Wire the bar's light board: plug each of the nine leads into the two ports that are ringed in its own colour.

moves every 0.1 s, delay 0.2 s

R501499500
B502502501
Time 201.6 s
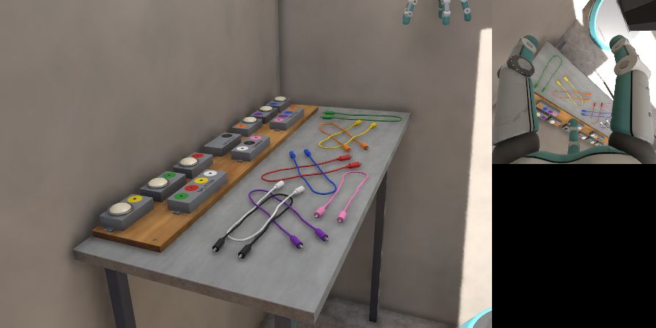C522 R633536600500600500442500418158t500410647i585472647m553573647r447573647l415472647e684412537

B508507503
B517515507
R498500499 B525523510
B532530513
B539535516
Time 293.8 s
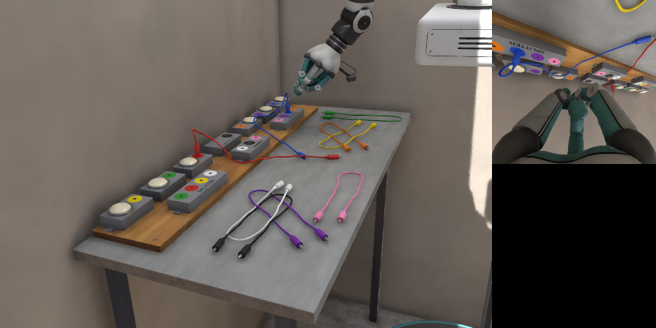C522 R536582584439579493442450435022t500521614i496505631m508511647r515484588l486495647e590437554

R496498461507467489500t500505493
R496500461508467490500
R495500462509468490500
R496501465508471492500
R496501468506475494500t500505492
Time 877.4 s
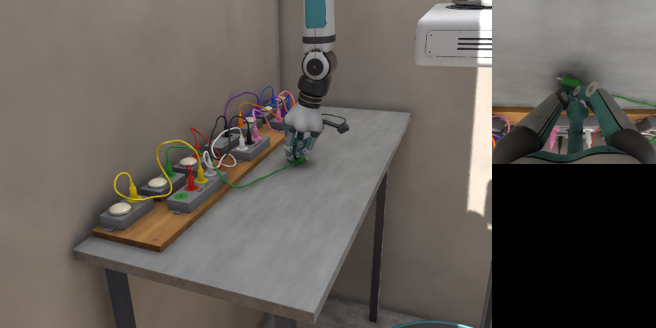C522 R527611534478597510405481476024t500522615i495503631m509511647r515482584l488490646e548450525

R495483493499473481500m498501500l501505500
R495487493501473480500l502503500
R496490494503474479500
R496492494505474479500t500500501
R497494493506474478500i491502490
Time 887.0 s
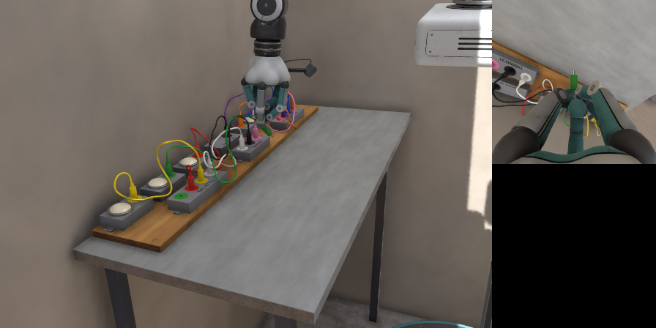C522 R506578503487599497424488436017t500519616i498503631m503509645r514485591l489499645e563426499

R487494483499509512500
R482494477501512514500
R475495468503516519500
R468498462506518521500
R464502461509519521500
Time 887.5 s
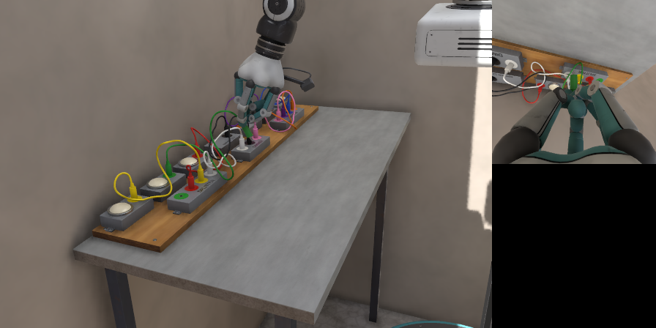C522 R496574492463593501417467454017t500519617i497503631m503509645r514485590l489499645e564424492

R462509462510519519500
R460518465510519517500
R461527471508517514500
R468533482504512509500
R475534493502506505500
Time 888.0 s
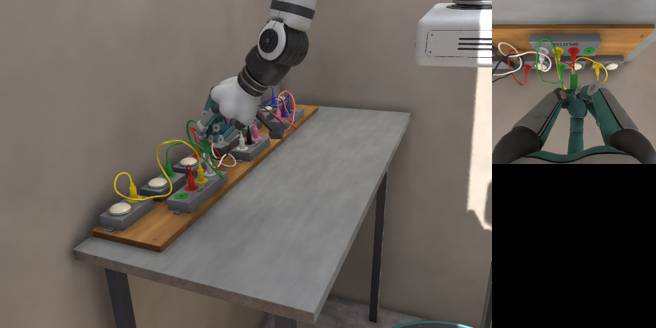C522 R475577474439573532421445474017t500519616i498503631m503509645r514485591l489499645e554439469

R483529500500503503500
R490521503
R496510502
hold
R500499500500500500500
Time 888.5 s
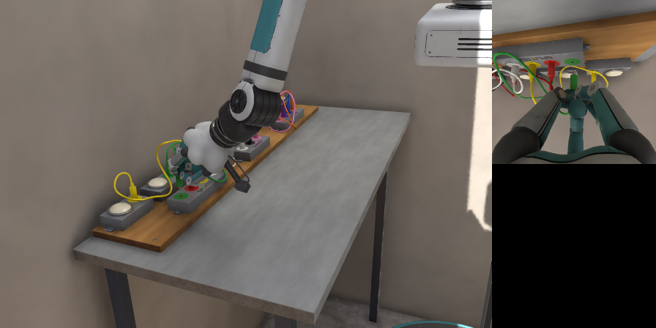C522 R463593470438565543423439482017t500519617i497503631m503509645r515485590l489499645e543460460

hold
hold
R505489499500499500500
R508481498
R505485499
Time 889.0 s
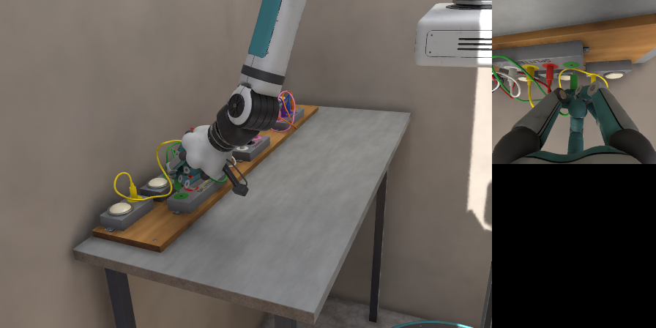C522 R462594469438565543423439482017t500519616i497503631m503509645r514485590l489499645e543461460

R501497503
R496507506
R494511506500501501500
R497507503
hold
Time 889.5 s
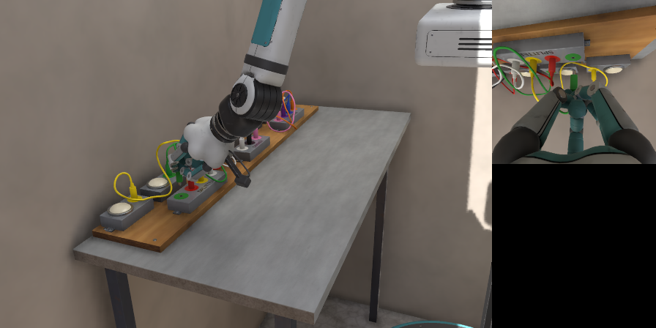C522 R463591470438565543423439481017t500519617i497503631m503509645r515485590l489499645e544458461

R501498500500500500500
R501499501
hold
hold
hold
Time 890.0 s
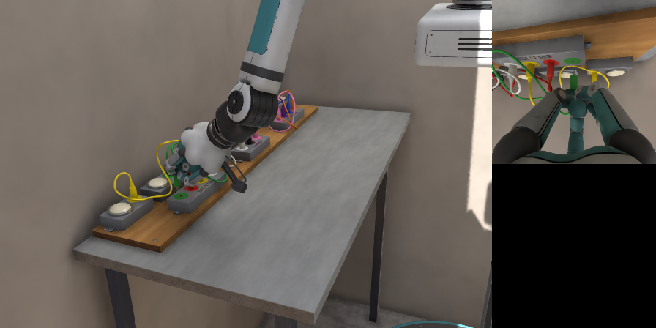C522 R462593471438565543423438482017t500519616i497503631m503509645r514485590l489499645e543460461

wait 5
R502500500
R503502500501500501500
R504503499501500502500
R504504499501500503500
R505505499502500503500
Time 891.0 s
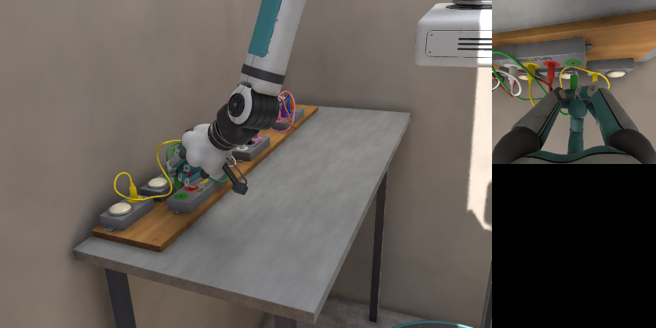C522 R462594471437564544424438481017t500519616i497504631m503509645r515485590l489499645e543461461

R504504499
R503503499
R502503501
R502504501
R502503501
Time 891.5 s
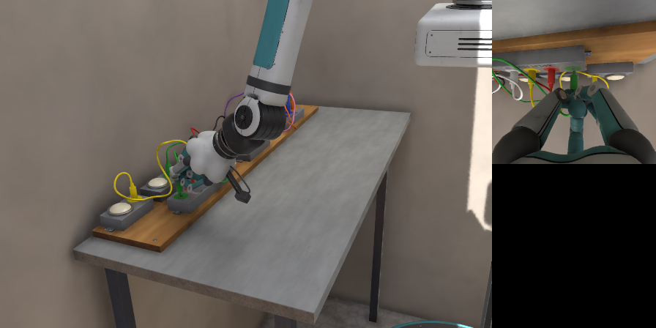C522 R463596470435561545426436480017t500519616i497504631m503509645r514485590l489499645e542464459

R503503500
hold
hold
hold
hold
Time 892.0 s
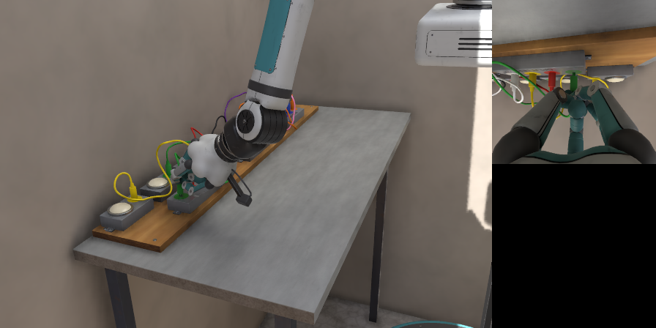C522 R464598470435561545426436480018t500519617i497504631m501510645r515485590l488501645e542466458

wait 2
R502501501
R503502501
R503504501
R502505501
Rt500505494i488501488m491489492
Rt500505494
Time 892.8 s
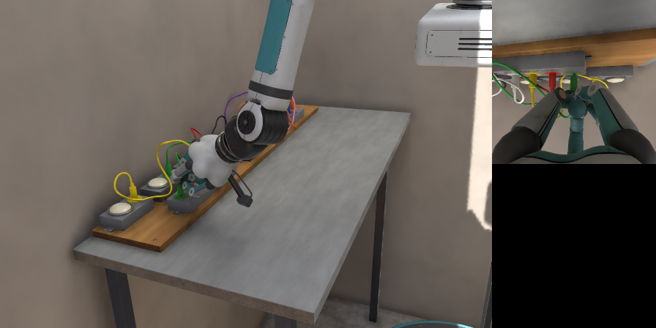C522 R464598470435561545426436480018t500519616i497504631m501511645r515485590l488501645e542466458

Rl514503491
Rm491489491
Rt500505493m490489491
Rm489489491
hold
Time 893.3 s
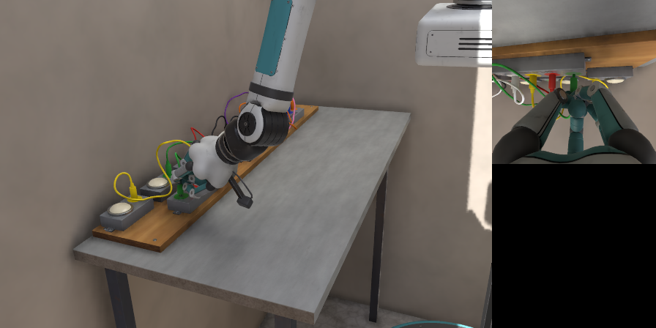C522 R464598469435561545426436480019t500519616i497504632m500513645r514485591l487502645e542466458

hold
R500498502
R499495502
R499494502
R500494501
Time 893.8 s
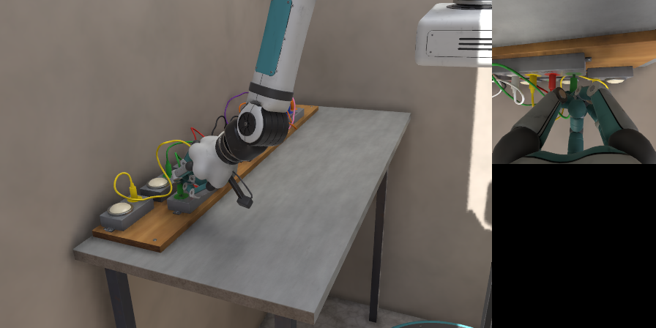C522 R464598469435561545426436480019t500519616i497504631m499512645r515485590l487502645e542466458

R501494501
R502494501
R503496500i488501488
hold
R502499500
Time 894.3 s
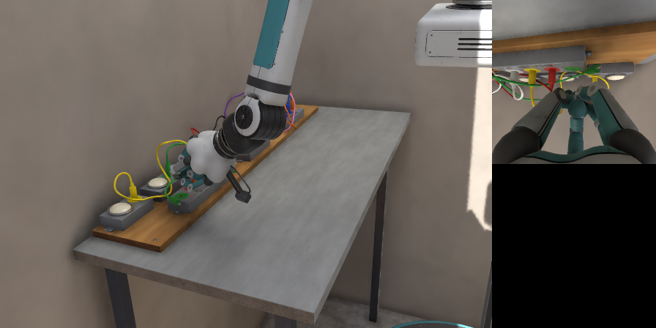C522 R464596470435562545426436480018t500519615i497504631m497511644r514485590l489501644e542464459

Rt500505494
Rt500505495
hold
Rt500505495
hold
Rt500505494
Rt500505493
Rt500505494
hold
R504490496499500500500
R509479489498501500500t500505495
R508474485494508501500
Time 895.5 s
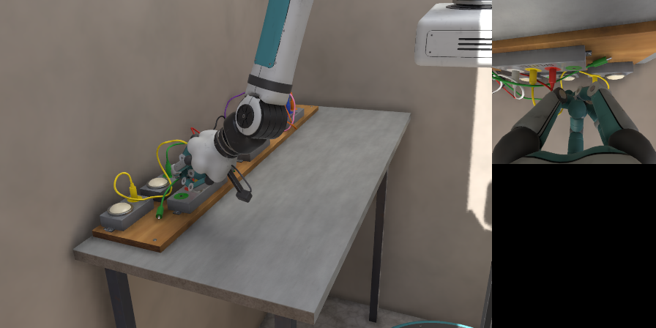C522 R464596470435562545426436480018t500519616i497504630m497511644r515485590l489501644e543464459

R503476483489518500500t500505495
R498483485486524499500
R495490488484525499500t500505494
R493495491482525499500t500505493
R492497494481525498500t500505494
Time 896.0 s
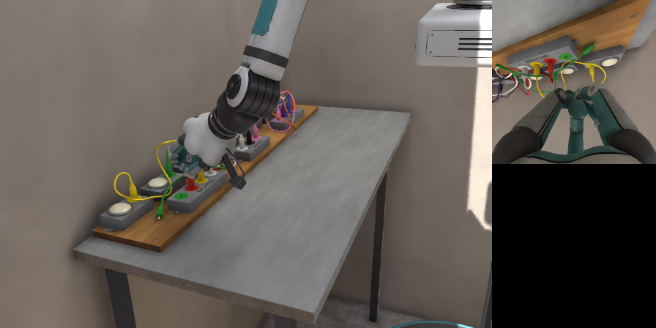C522 R466585463445568549424435506018t500520616i497504631m497511644r514485590l489501644e548456457

R492499495481524497500
R492501496480523498500
R491503497479523498500t500505495
R490506498479523497500
R489508499481521497500t500505495
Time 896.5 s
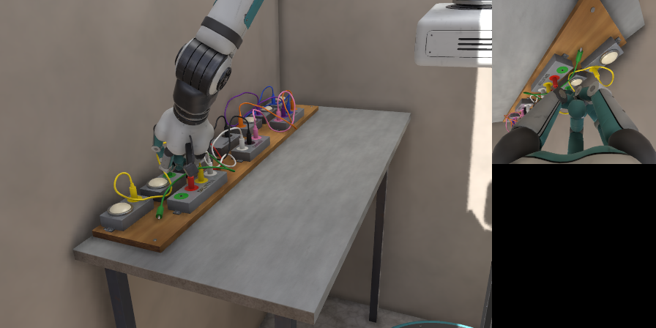C522 R462585458469585542437448558019t500519616i496504630m497511644r515485589l489501644e545457461

R488511501483518498500
R489514503488513499500t500505494
R491515505493508500500t500505493
R495511504t500505494
R499505502
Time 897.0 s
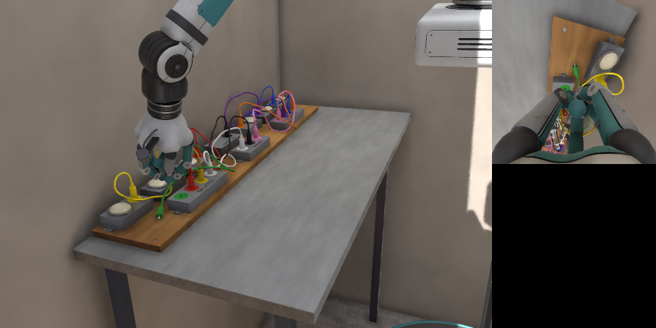C522 R455591458484596521462474589019t500520615i497505631m497511644r515485590l489501644e539463468

hold
Rt500505495
R501498501t500503500i493499497m499494497l505500498
Rt500507490i489500489m512502503l495494503
Rt500507489l495495502
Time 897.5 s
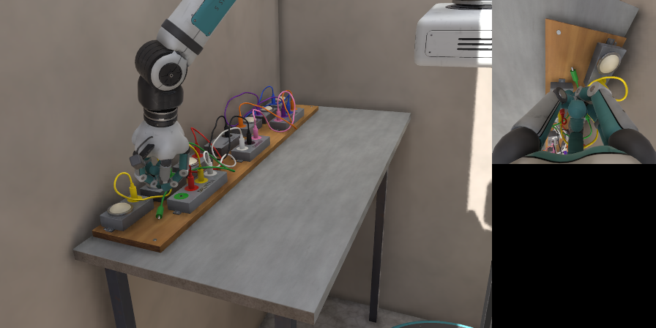C522 R454595458484597519464476590019t500520616i496504630m497511644r515485589l490501644e538466469

Rm509502501
Rt500507489
hold
hold
Rt500507490
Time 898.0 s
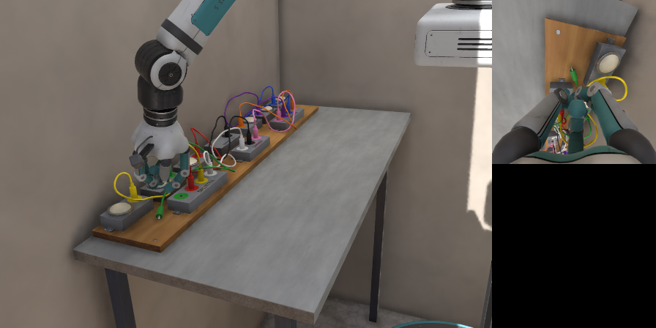C522 R454594459484597519464476590022t500520615i497505631m509513646r515485590l485496646e538466469

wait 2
R501500500502499500500
R501503500504496500500
R500508500507493499500
R500513502510490499500
R499517502511490499500t500506490i488500488
R499519502509492500500
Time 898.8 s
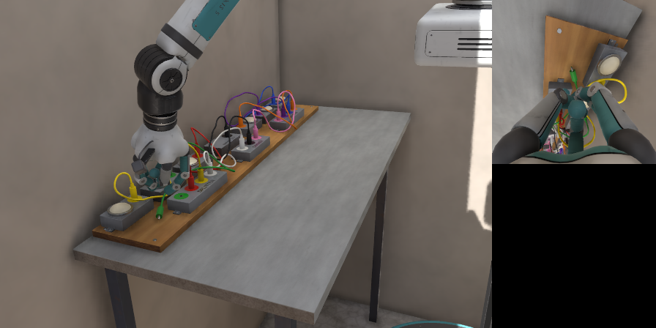C522 R453596458484596524459471587022t500520615i497505631m510513646r515485589l484495647e537469467

R498520504505496500500
R498519505
R498514505t500507491
R499508504
R500504503
